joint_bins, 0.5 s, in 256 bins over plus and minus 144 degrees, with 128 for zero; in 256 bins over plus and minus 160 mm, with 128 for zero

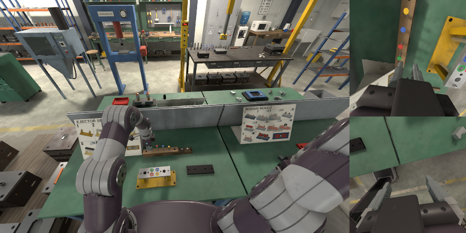R joints 60 14 21 105 0 40 -60, 239 -500 258, 0 0 -100, 0 -100 0, 94. L joints -4 39 22 87 1 32 -83, 489 156 139, 0 0 -100, -100 -7 0, 26. Torso joints 829. Base. Camera 25 -3 860, 72 -1 -69, -2 -100 0

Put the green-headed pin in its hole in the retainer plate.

128 128 128 128 128 128 128 255 128 135 127 121 128 128 128 70 128 128 128 128
